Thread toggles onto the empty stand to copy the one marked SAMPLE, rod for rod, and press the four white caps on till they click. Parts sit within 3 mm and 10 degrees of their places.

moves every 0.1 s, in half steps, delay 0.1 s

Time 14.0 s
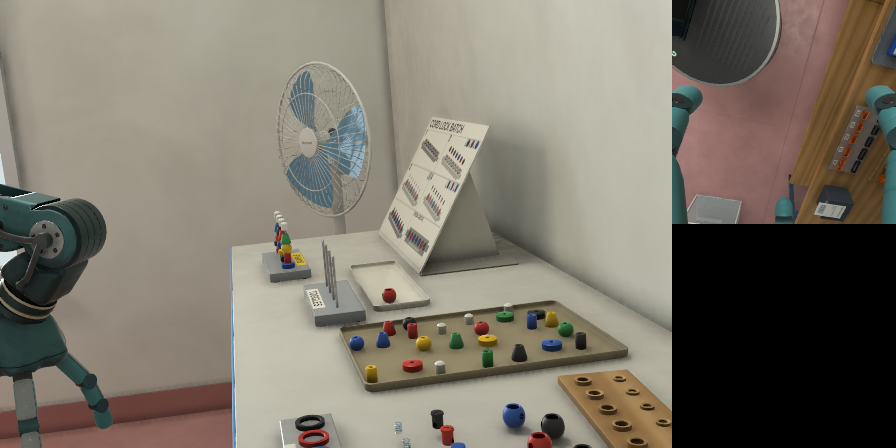C511 R415593452500600500599500484148t500416653i573542653m427542653e373509461

hold
R515498505503490495500t500506500i495497500m505497500
R540494514509474486500t500512500i490494500m510494500
R570486529516454476500t500511500i490494500m510494500
R595478543519434469500t500509500i491495500m509495500
R606472552520420467500t500506500i491495500m509495500
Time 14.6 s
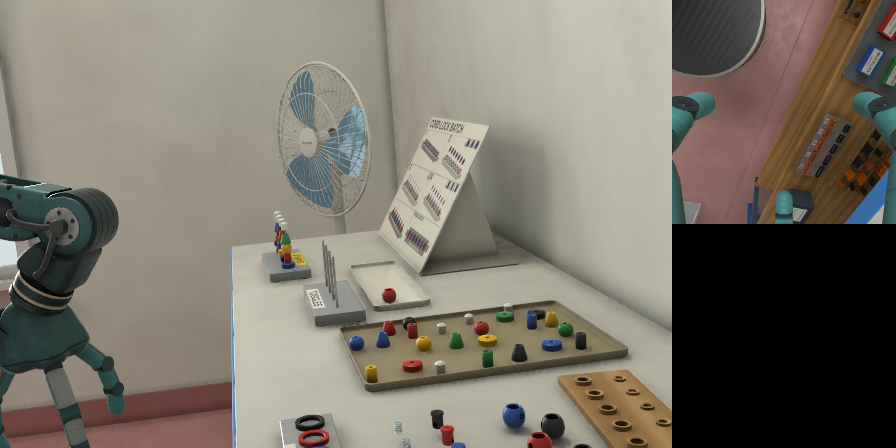C511 R425591456511599509599489506128t500428653i562536653m438536653e375508462

R601466559518414466500t500505500i491495500m509495500
R592460563515410469500t500505500i491495500m509495500
R582456565512406470500t500507500i491495500m509495500
R571456565507406475500t500508500i491495500m509495500
R563456563503404475500t500508500i490494500m510494500
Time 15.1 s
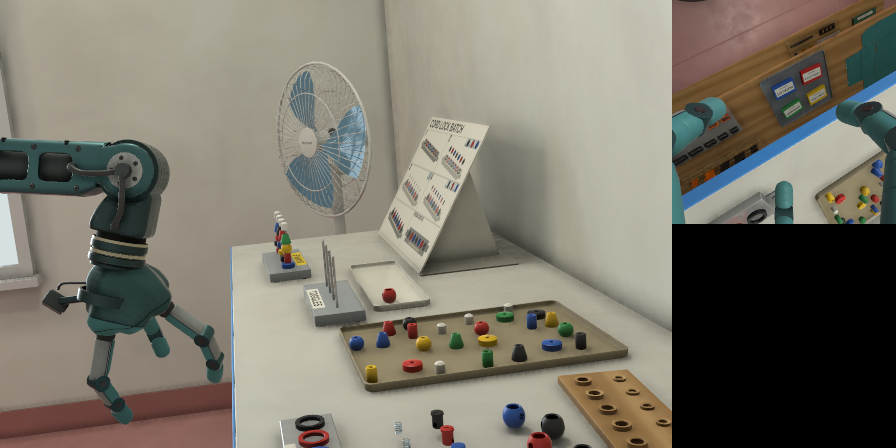C511 R449582472519592535560461570101t500437653i549529653m451529653e385506464

R558454560498404477500t500508500i490494500m510494500
R551454555492404479500t500508500i490494500m510494500
R548454549487404481500t500508500i490494500m510494500
R546452544483404481500t500509500i489494500m511494500
R547450540478406481500t500512500i489494500m511494500
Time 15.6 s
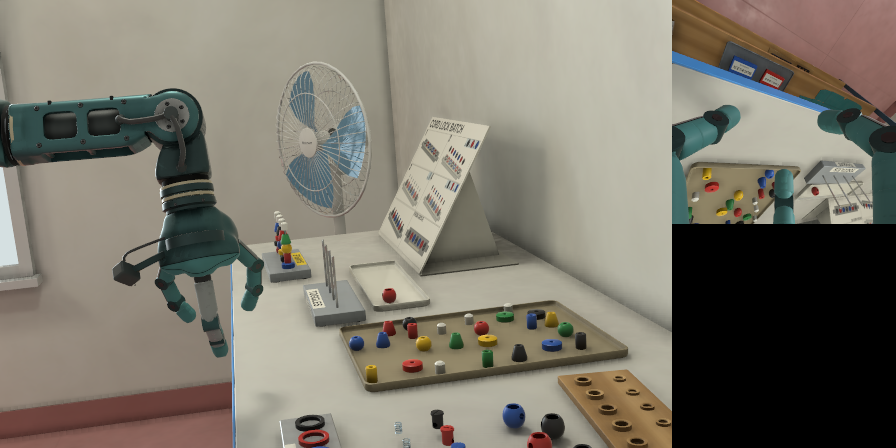C511 R463570487501592539479462590070t500450653i535520653m465520653e393502470

R547448536474406481500t500512500i489493500m511493500
R551446533469410481500t500513500i495497500m505497500
R553444529467414480500t500513499i494497499m506497499
R548448525468426483500t500513499
R540456519472442485500t500503499i493496498m507496498
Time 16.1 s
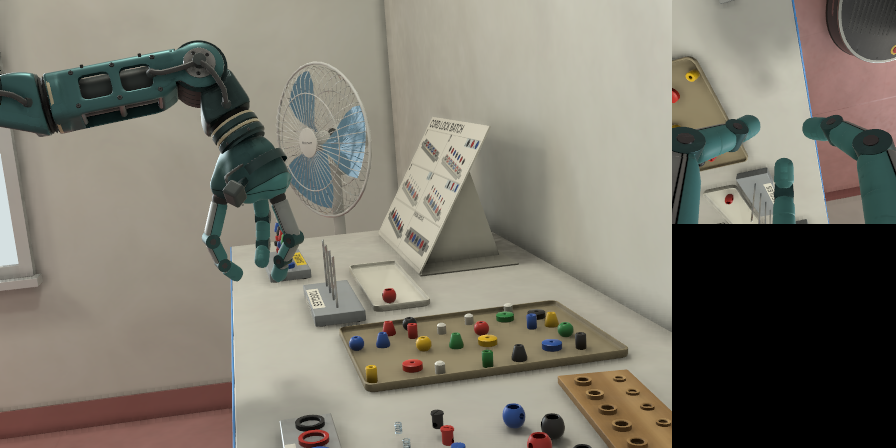C511 R476557494495599512415490552039t500469653i523513653m477513653e399497478

R527470513481464489500t500501500i499499500m501499500
Rt500501500i499500500m501500500
R501498498t500506499i497498499m503498499
Rt500502500i501501500m499501500
Ri499499500m501499500
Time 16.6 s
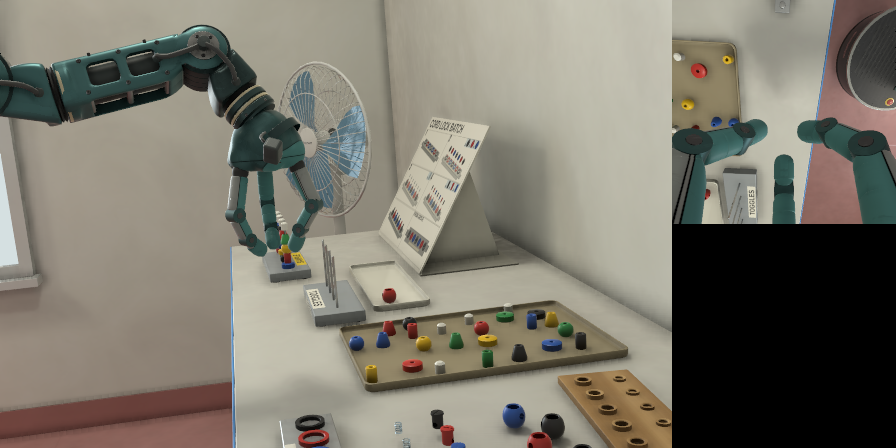C511 R480551496500600500405500532028t500476652i519511652m481511652e401495481

Rt500500501i503501501m498501501
Rm498501501 E497500
E479501
E450503
E424505
E413505
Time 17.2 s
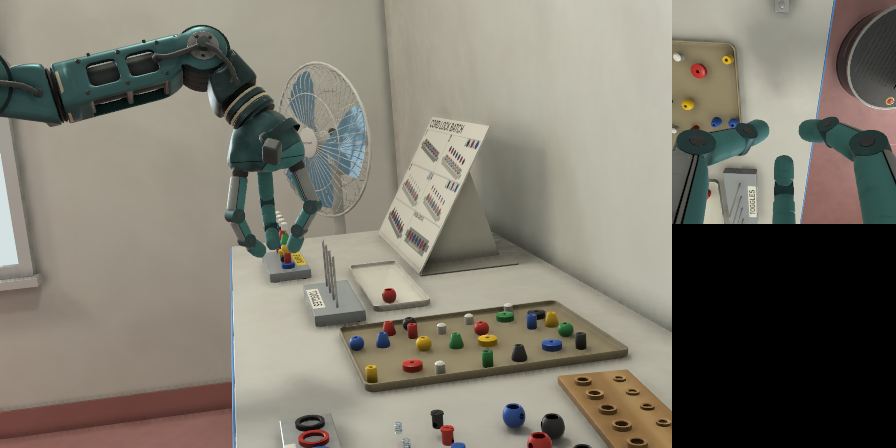C511 R480552496500600500405500533031t500476653i521512652m479512653e401496481

E427504
hold
hold
hold
hold
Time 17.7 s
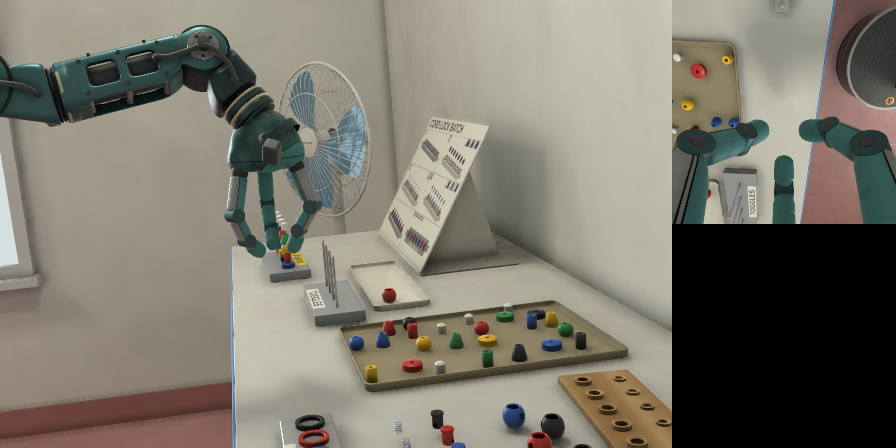C511 R480552496500600500406500533032t500476653i521512652m479512653e401496481

hold
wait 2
B500500503
B500500514
B500500530
R500500504 B500500547
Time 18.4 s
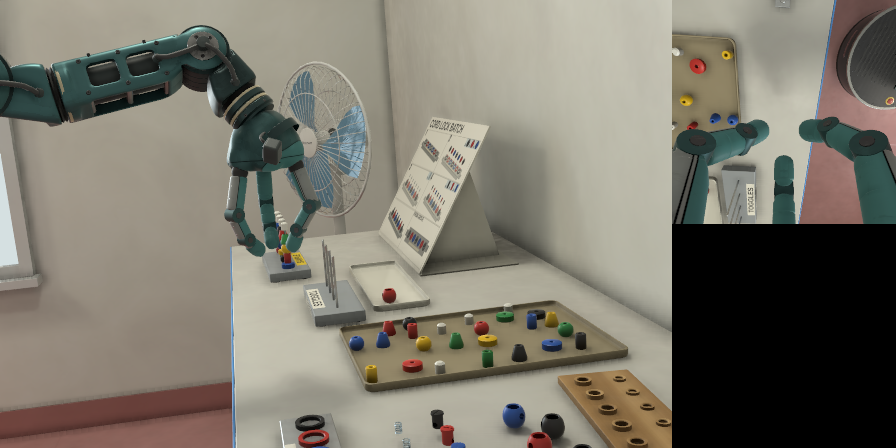C511 R480552499500600500405500531032t500476653i521512652m479512653e401496482

B500500560
B500500570
R500500502500498500500 B500500574
B500500573
B500500568
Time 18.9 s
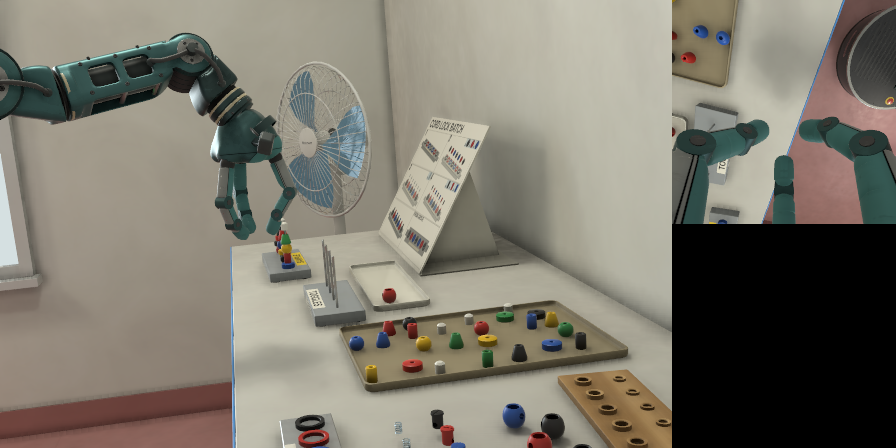C511 R469552532500600500400500508032t500476653i521512652m479512653e397495495

B500500559
B500500547
B500500530
R501500498 B501500513
R503500495500502500500 B507500502
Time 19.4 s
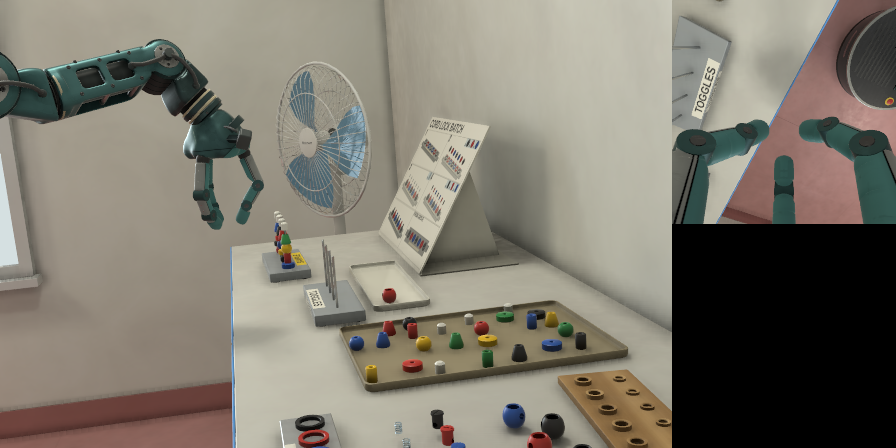C511 R456552554500600500400500490032t500476653i521512652m479512653e390495507

B518500499
B532500499
B545500500
B555500500
B562500500
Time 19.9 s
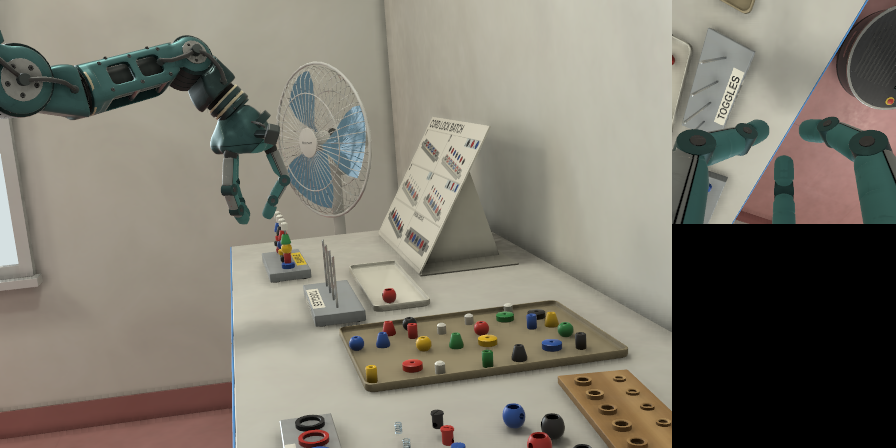C511 R470551557501600500400501491032t500476653i521512652m479512653e401496510

R504502502 B566500501
B567500501
B565500501
B559500500
B550500500
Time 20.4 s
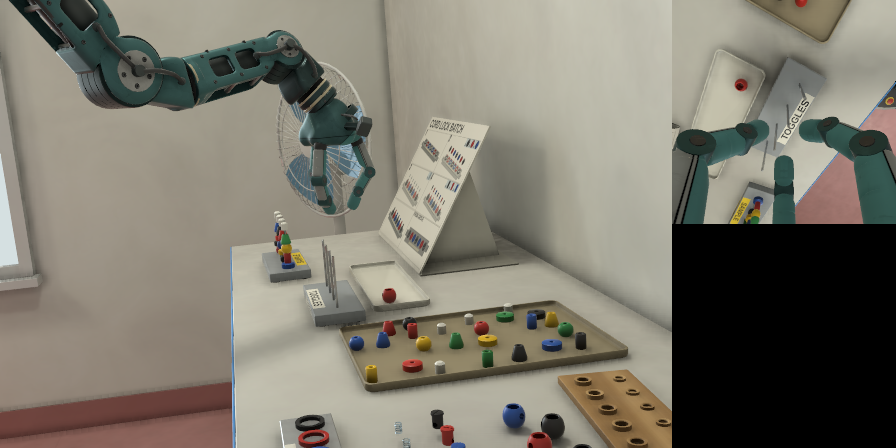C511 R502552566500600500400500491032t500476653i521512652m479512653e433495519

B539500500
B527500501
B514500501
hold
hold
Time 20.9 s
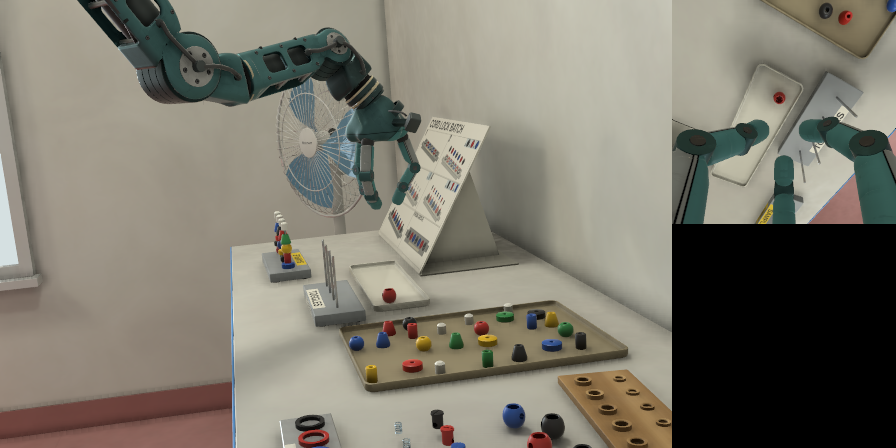C511 R517552570500600500400500491032t500476653i521512652m479512653e451495524

hold
hold
hold
R509494482500504500500t500502500i499499500m502499500
R515484461500508500500t500501500
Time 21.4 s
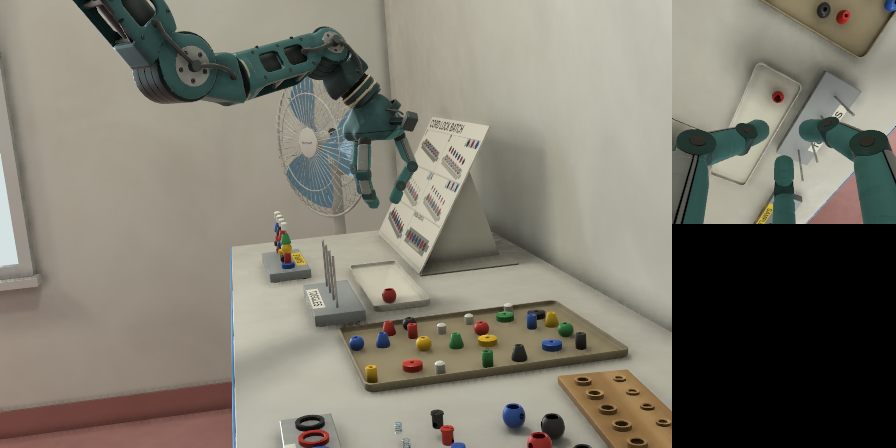C511 R517552570500600500400500491032t500476653i521512652m479512653e450495523

R521474435500514500500t500505498i495497498m506497498
R528466418500518500500t500502500i498499500m502499500
R533462407500520500500t500501500i499499500m502499500
R535464403499520502500t500503499i496498498m505497498
R536466406499520502500t500499500i501500500m501500500
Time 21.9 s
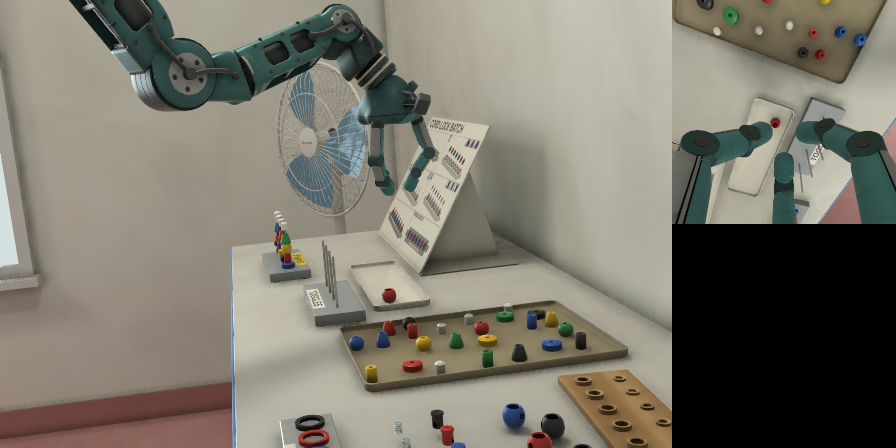C511 R523544551500600501400500505024t500479652i518510652m483510652e451498516

R535464408498520499500t500503499i497498499m503498498
R533462407498522499500t500500501i501501501m498501501
R531462406499522502500i499500500m501500500
R534462405499522502500t500503499i496498499m505497499
R536462406498522499500t500501500i500500501m500500501
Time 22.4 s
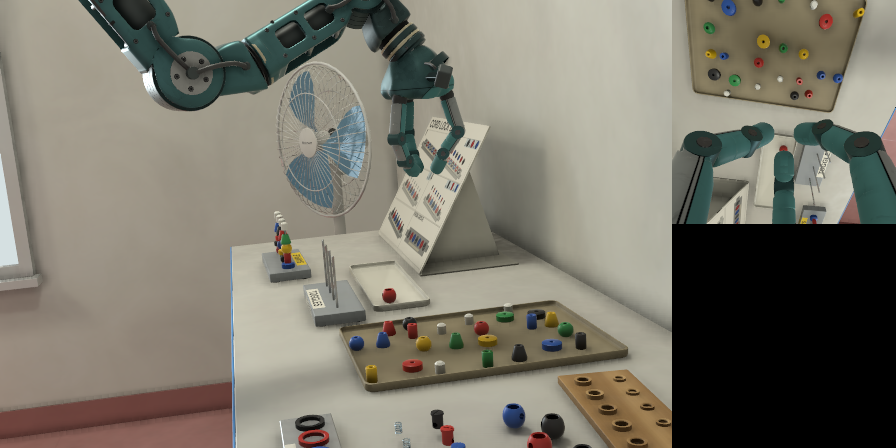C511 R532534527500600501403499524020t500481652i516509651m485509651e456498508

R536464406498522499500t500499500m497501501
R535462408500520500500t500498501
R533462407500520500500
R532464409500520500500
R528468420497516501500
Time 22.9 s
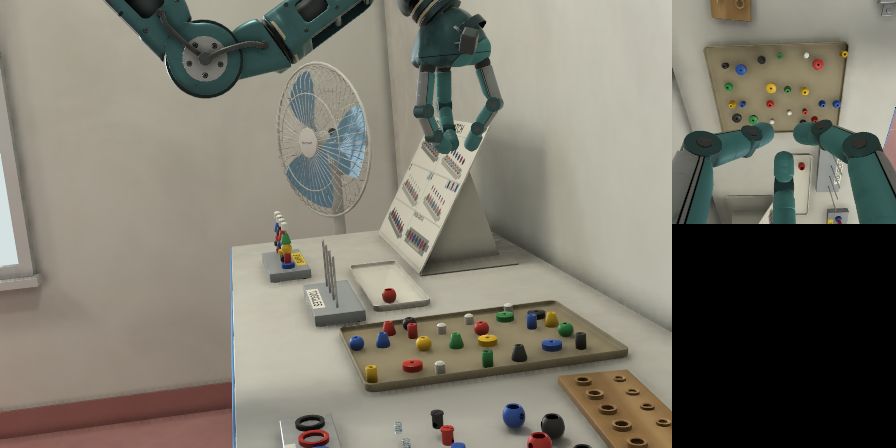C511 R541525503500600501409500542021t500481652i516509652m483510652e464494500

R522474437497512501500
R512486466
R504496488500504500500
R500500500
hold
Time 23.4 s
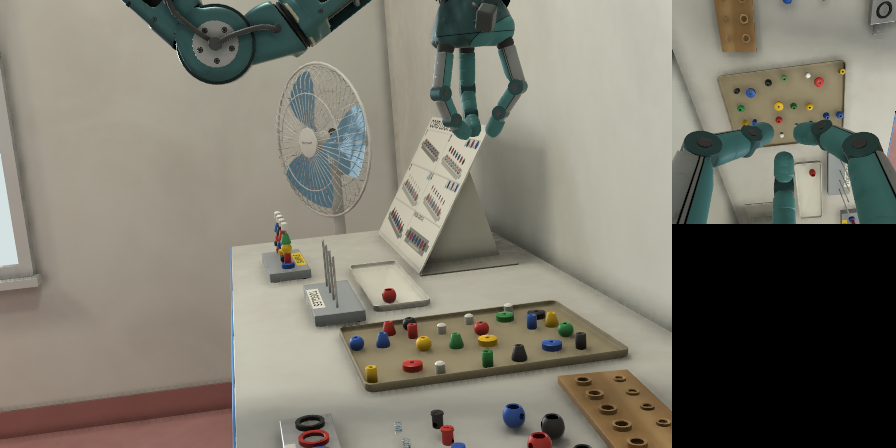C511 R544521492499600500413499549021t500481652i516509652m483510652e470491495

hold
R500504500
R500514500e497514501
R499526502e499528502
R499534502e500538500
R502540501e500542500
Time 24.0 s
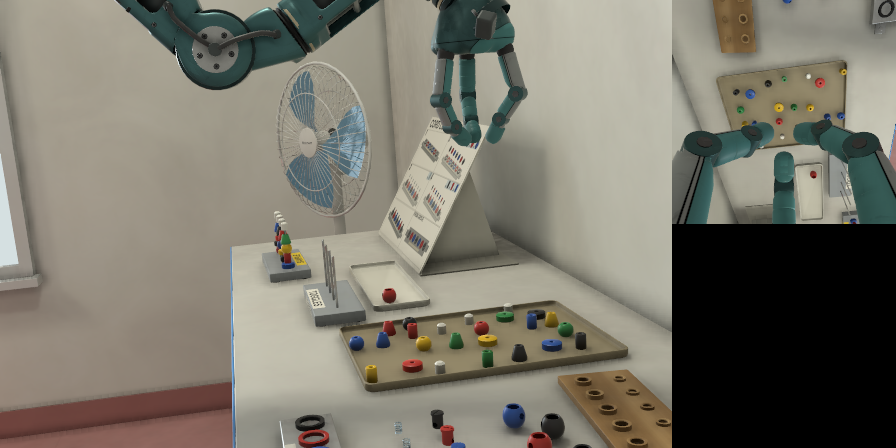C511 R544524492499600500413499549021t500481652i516509652m483510652e469493495

R502550501e498546499
R500556500e496550500
R498554499e496550500
R498546499e498548499
R500546500e498548499
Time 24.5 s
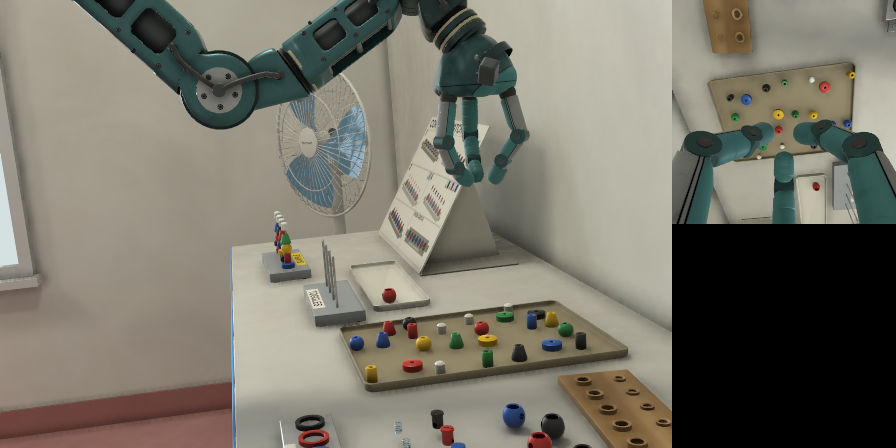C511 R544536492499600500413499549021t500481652i516509652m483510652e469505495

R500548500e498548499
R500548500e498546499
R500544500e500544500
R500544500e500544500
R500542500e500544500
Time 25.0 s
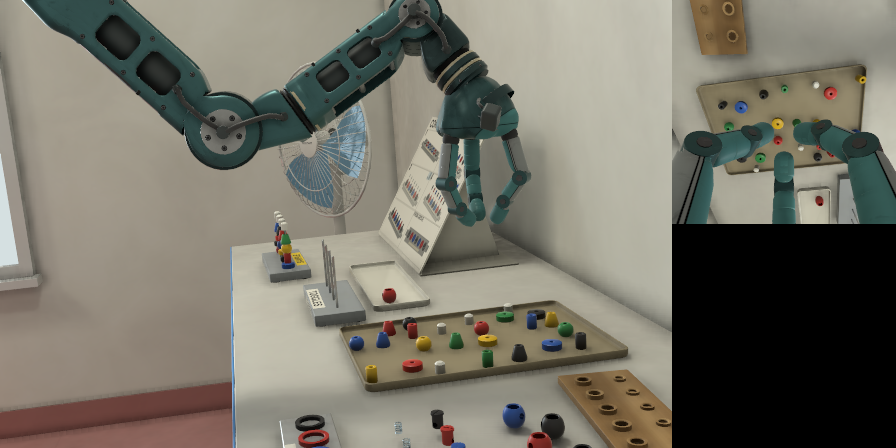C511 R544548492499600500413499549021t500481652i516509652m483510652e469517495

R500544500e500544500
R500544500e498544499
R500542500e500544500
R500542500e500546500
R500546500e500548500
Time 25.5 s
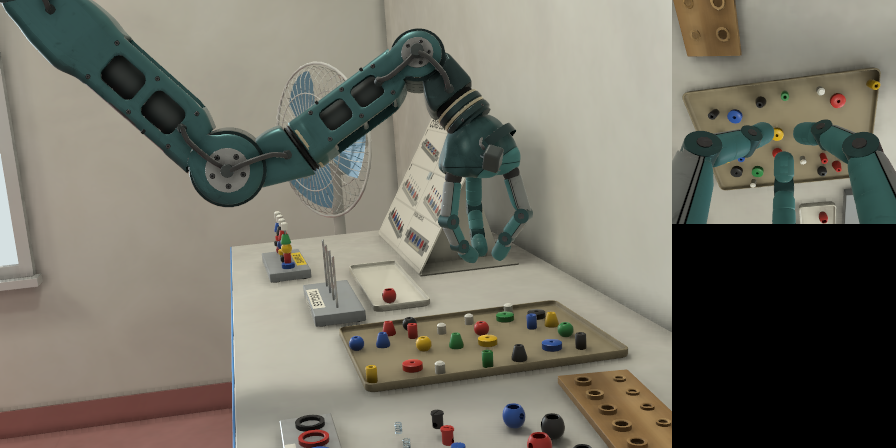C511 R544559492499600500413499549021t500481652i516509652m483510652e469528495

R500548500e498548499
R500548500e498546499
R500542500e500544500
R500542500e500544500
R500542500e500546500
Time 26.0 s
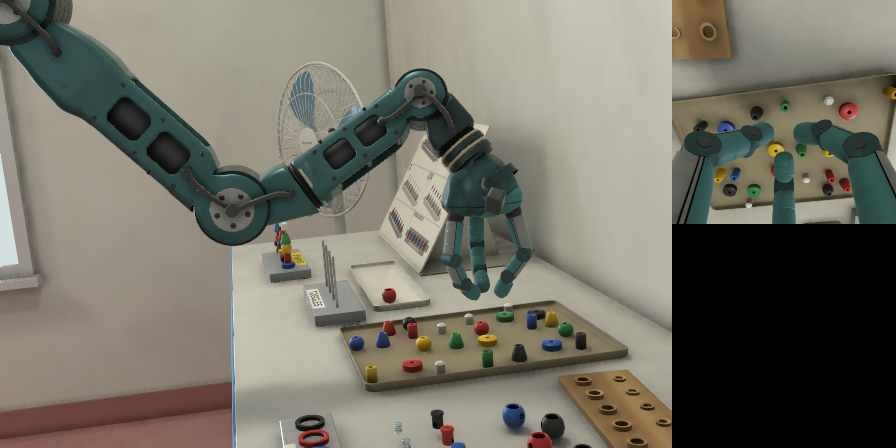C511 R544571492499600500413499549021t500481652i516509652m483510652e469540495

R500542500e500546500
R500536500e502544501
R500526500e502534501
R500516500e502520501
hold
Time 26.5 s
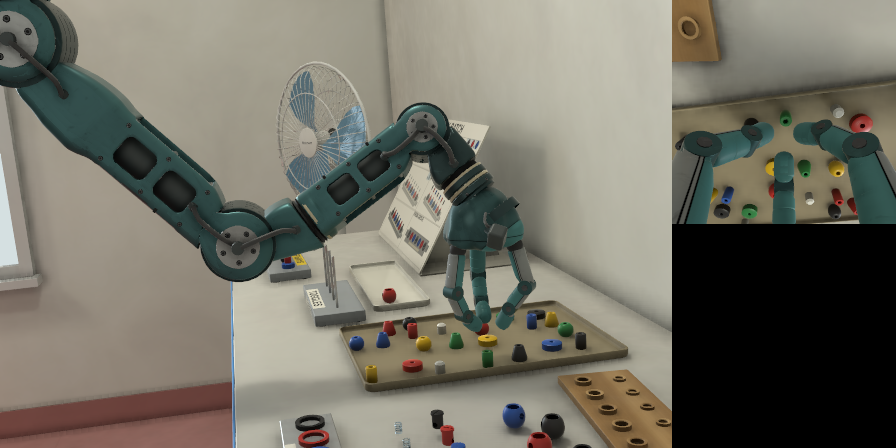C511 R544581492499600500413499549021t500481652i516509652m483510652e470551495

hold
hold
hold
R498518499
R496536500499500497500
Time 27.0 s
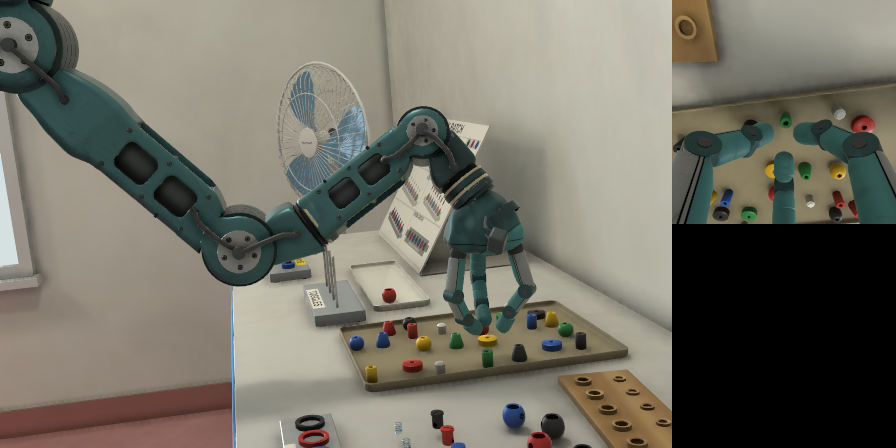C511 R544582492500600500413499549021t500481652i516509652m483510652e470551495

R496542500
R498534499
R500528500
R500524500
R500518500
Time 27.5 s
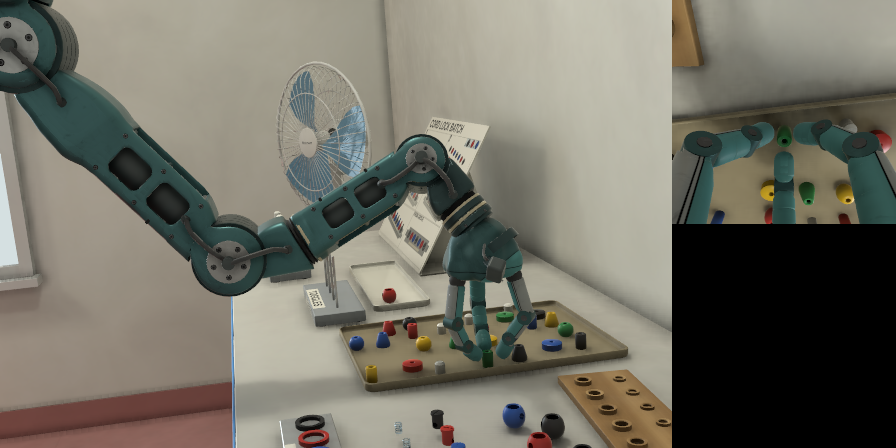C511 R544591492500600500413500549021t500481652i516509652m483510652e466554495

R500512500
hold
hold
hold
Rt500505500i496498500m504498500
hold
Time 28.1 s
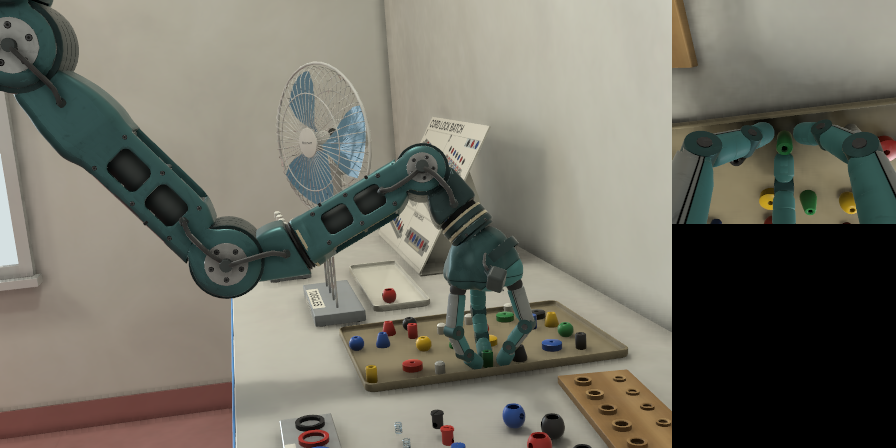C511 R544593492501600500413501549021t500481652i516509652m483510652e465555495

Rt500505500i496498500
Rt500505500i496498500m504498500
Rt500505500i496498500m504498500
Rt500501500i499500500m501500500
Rt500503498i495497497m504497497
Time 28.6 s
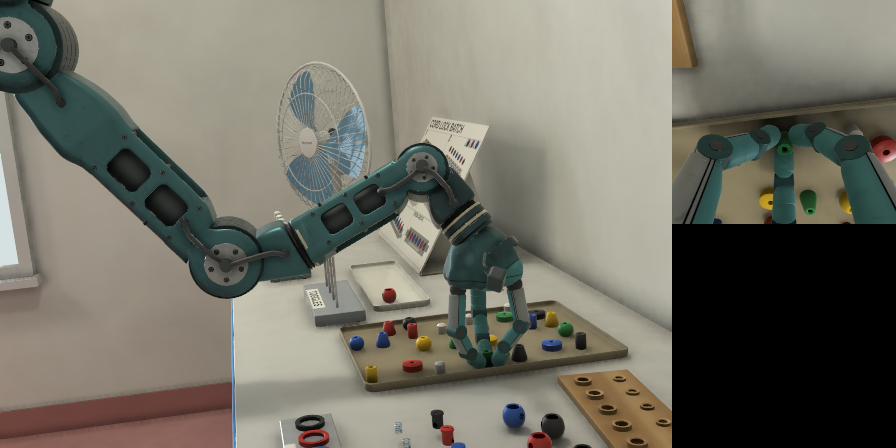C511 R544592492501600500413501549011t500487653i512507653m487507653e465555495

Rt500506496i491495494m509495494
Rt500509495i489494493m511494493
Rm510494494
R500494500
R500482500
R497464505500498500500
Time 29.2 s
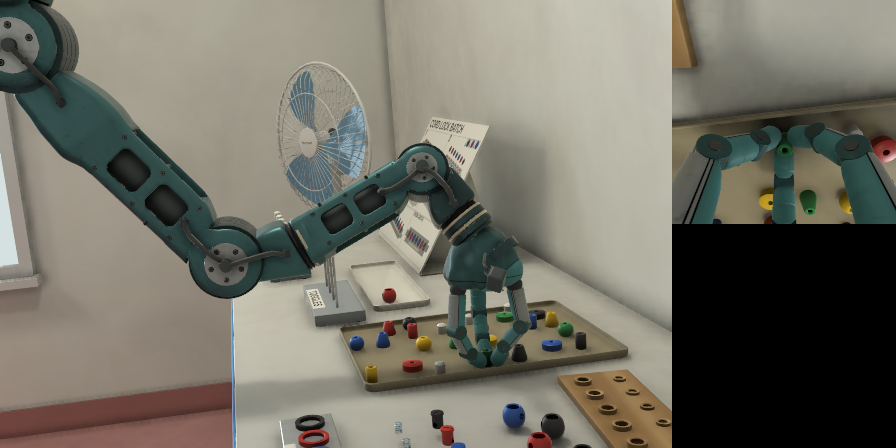C511 R544592492500600500413501549009t500488652i511506652m488507652e465555495

R490446515
R477442538500492500500
R459450564500486500500
R446462582501482503500
R444468586501482503500
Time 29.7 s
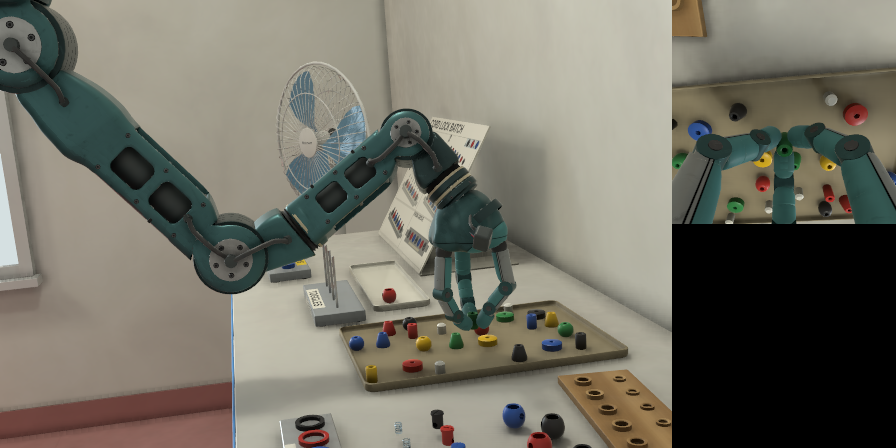C511 R539581499501600500410501544009t500488652i511506652m488507652e465555498

R446472587499480502500
R445474589500478500500
R445472589500478500500
R444472586501478503500
R444472586501476503500
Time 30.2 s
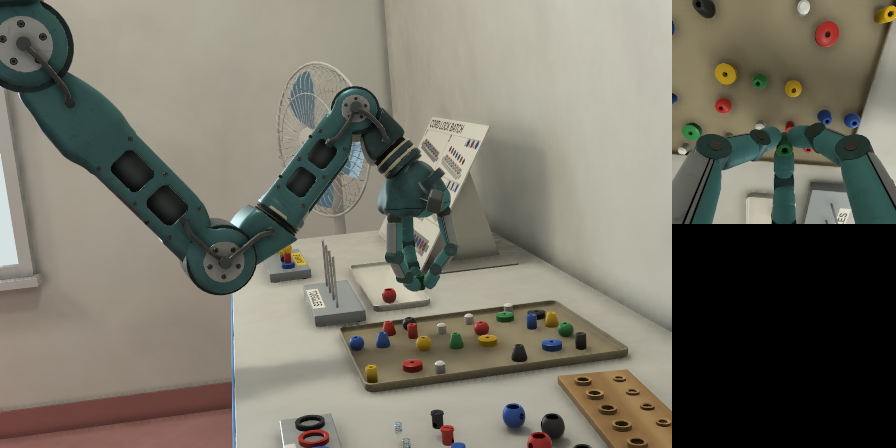C511 R525573522501600500404501527009t500488652i511506652m488507652e459557508

R446472587501476503500
R446474587500476500500
R443474588500476500500
R442480590502474501500
R444486590501474503500
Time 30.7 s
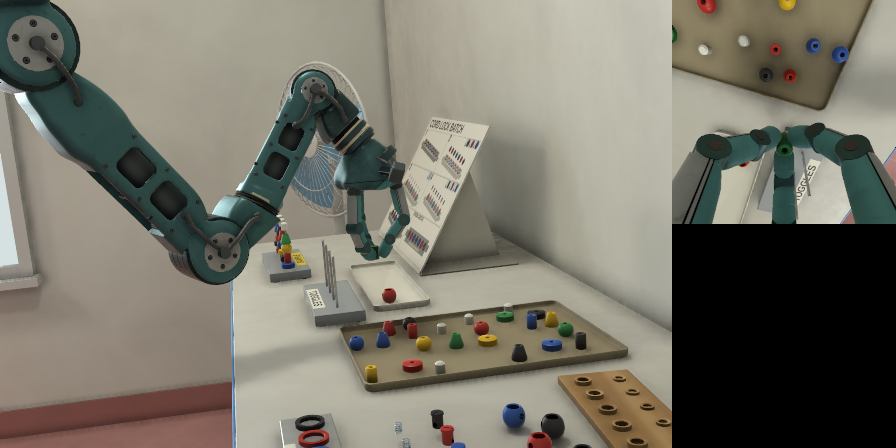C511 R511566544501600500400501506009t500488652i511506652m488507652e455556519

R446494587501476503500
R448500582500478500500
R455502567502480501500
R465502552502486501500
R480500532502492501500
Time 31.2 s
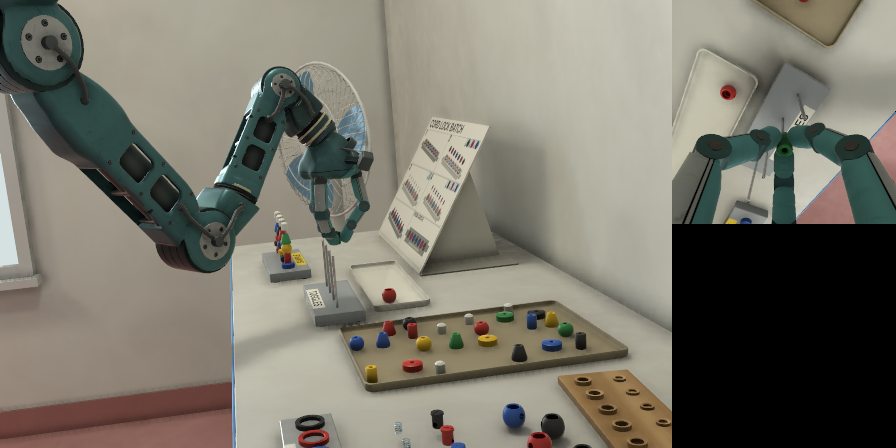C511 R497564565500600500401500485009t500488652i511506652m488507652e449554529

R490500515500496500500
hold
hold
hold
R503502499499500497500
R504506497498500495500
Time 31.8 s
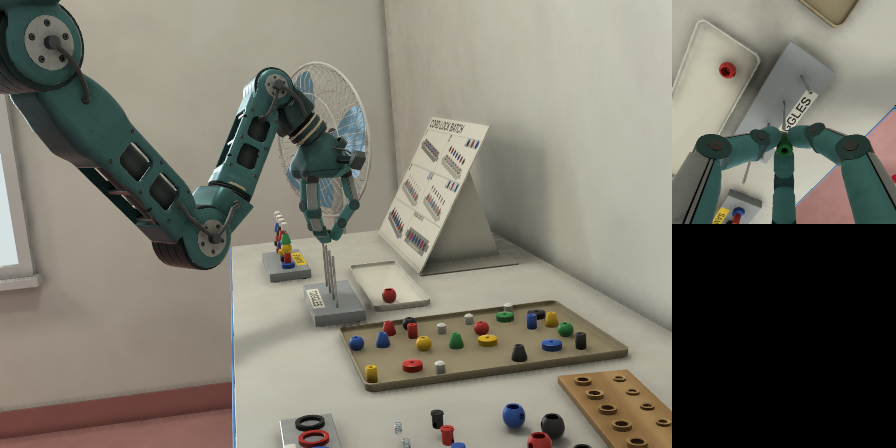C511 R494564569500600500402500481009t500488652i511506652m488507652e448554530

R501510498497500496500
R500514500
R500516500
R500518500
R500514500
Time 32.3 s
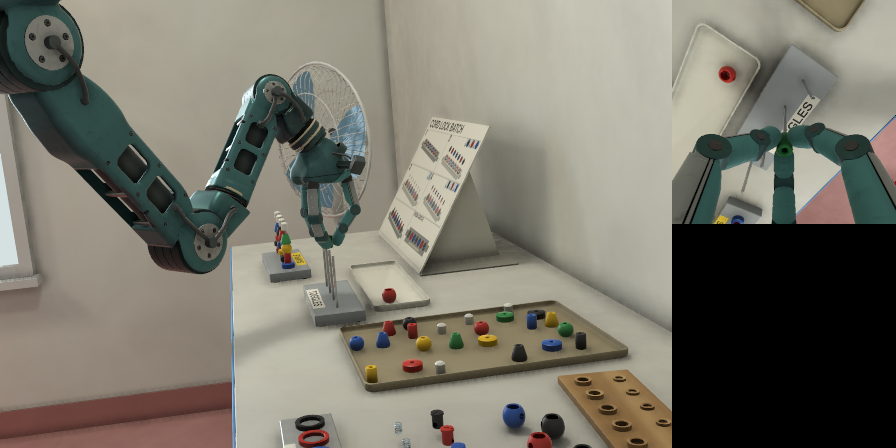C511 R495567569502600498402502481009t500488652i511506652m488507652e446555529

R500508500
R500502500
hold
R500500500
hold
R500502500
R500512500
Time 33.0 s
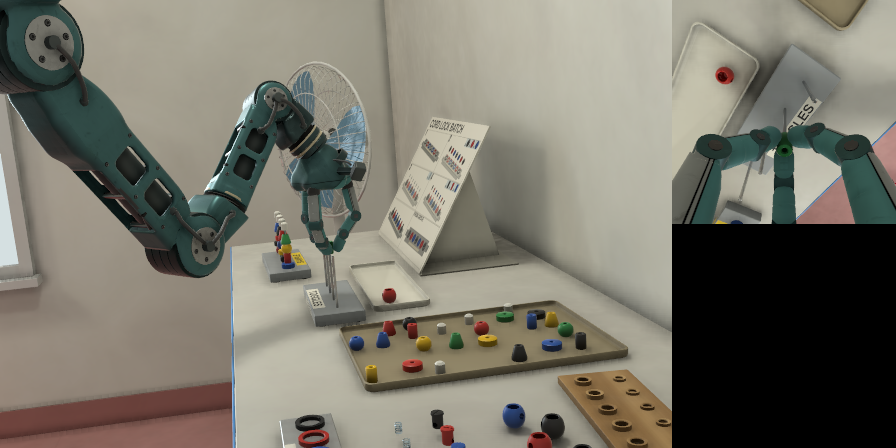C511 R495569569502600499402502481009t500488652i511506652m488507652e445556529

R500526500
R500548500
R500564500
R500570500
R500562500
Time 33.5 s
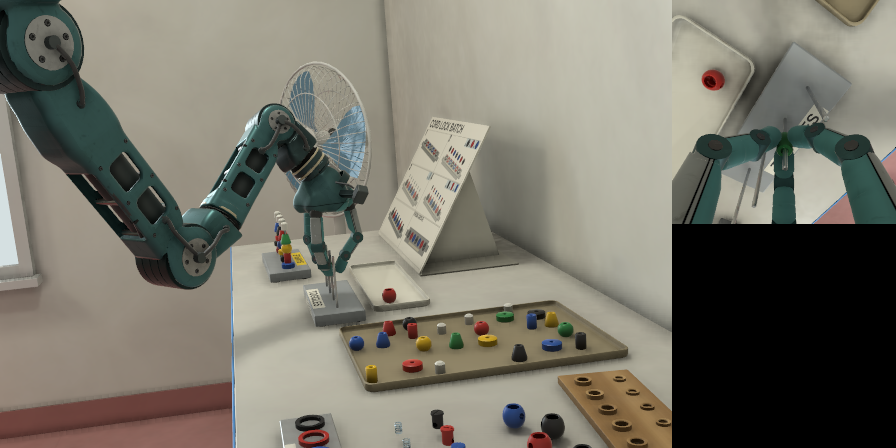C511 R495580569502600498402502481009t500488652i511506652m488507652e443559525

R498546499
R500530500
R500514500
hold
hold
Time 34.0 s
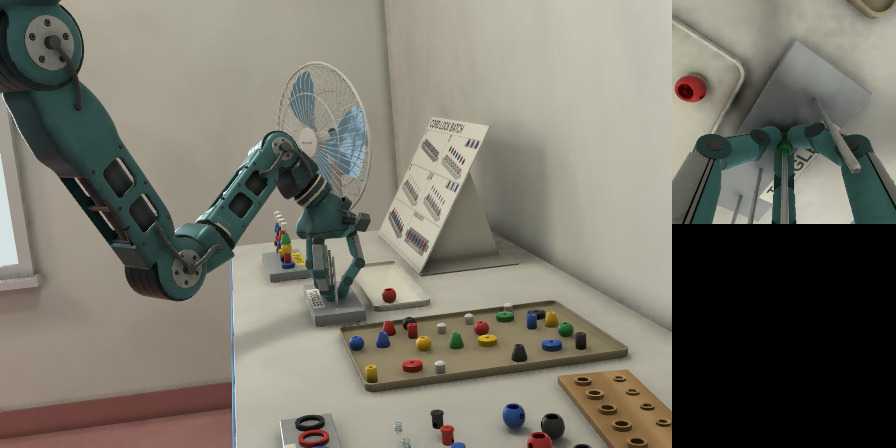C511 R495589569502600499402502481009t500488652i511506652m488507652e439562521

R501494498t500506497i492496496m507496496
R501486498t500502499i497499499m503499499
R500466500t500499500i501500500m499500500
R500446500t500499500i501501500
R500424500t500498500i502501500m499501500
R500414500t500498500m498501500
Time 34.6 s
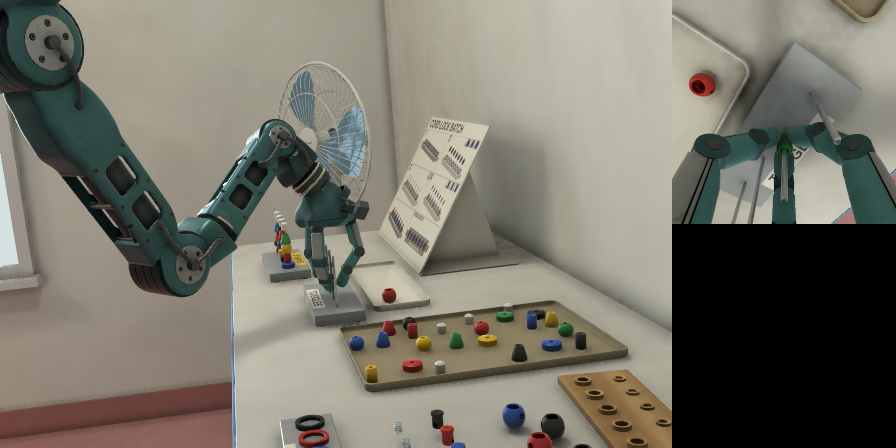C511 R495582569503600499402502481012t500487652i513507652m487508652e441561523

R500422500t500493500i505503500m495503500
R503442499t500492500i506503500m494503500
R516466486500506500500
R533484470500510500500
R553494452500516500500i502501500
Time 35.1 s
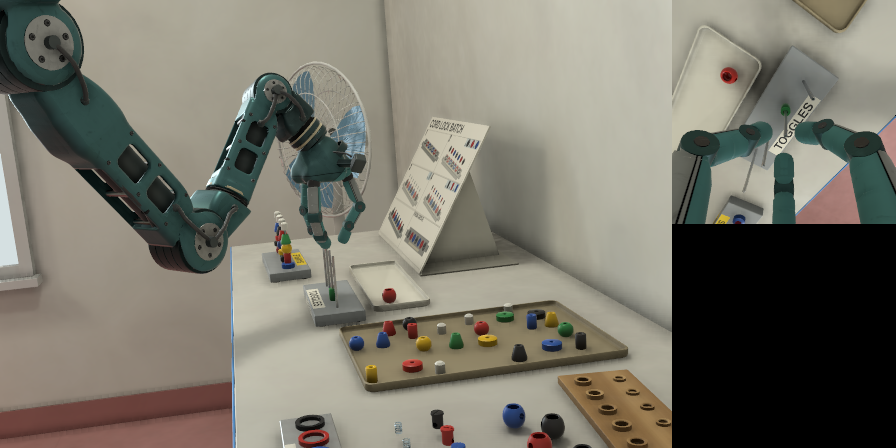C511 R496566568503600499402503483026t500478652i518510652m481511652e447555530

R567496442499520502500
R578504434502522501500
R579512430502522501500
R579524430500522500500
R575530435500520500500
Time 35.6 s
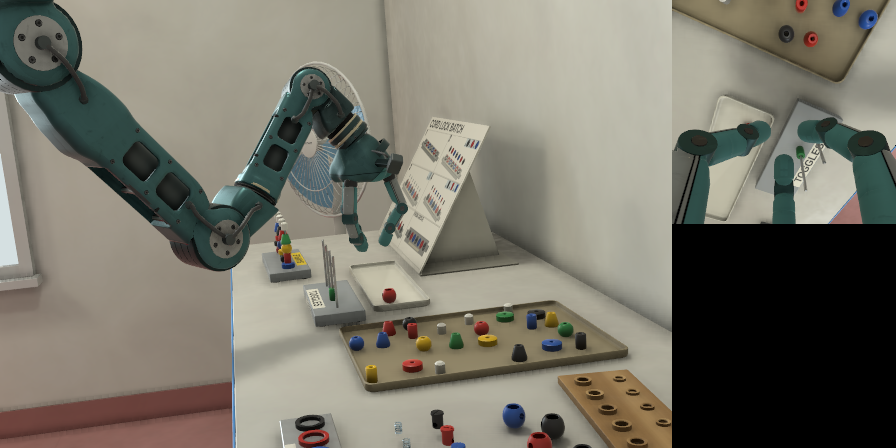C511 R513566553501600499400501500029t500478652i520511652m480511652e456553523

R572536435500518500500
R572538435501518498500
R575538435501518498500
R574538436501516498500
R571538437500516500500
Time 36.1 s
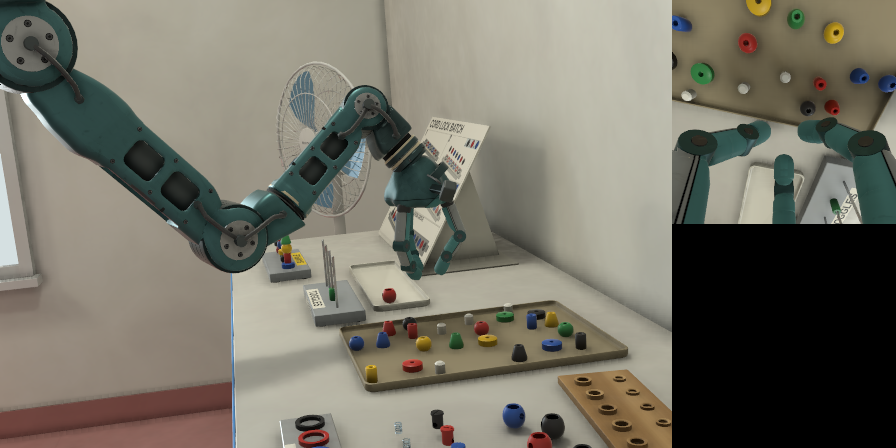C511 R532575537501600499401501516029t500478652i520511652m480511652e464552515

R565538441500514500500
R552534454501510498500
R536528469501506498500
R519516485
hold
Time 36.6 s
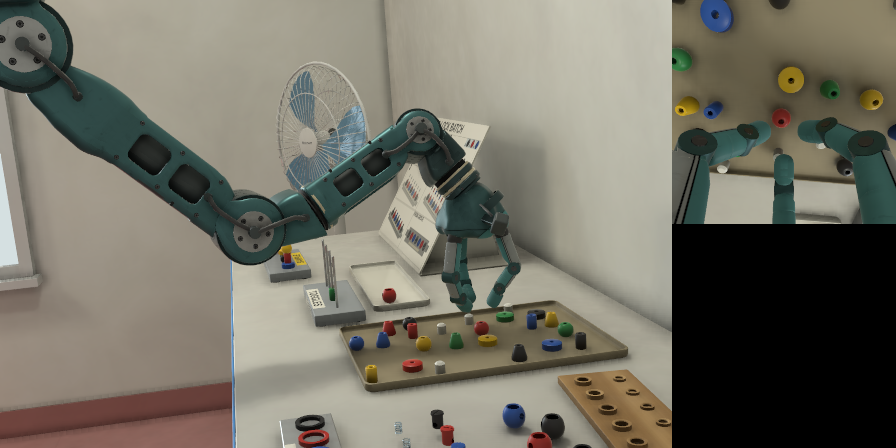C511 R547584523500600500404500527029t500478652i520511652m480511652e471548509

hold
hold
R497516501
R497532501
R497538501
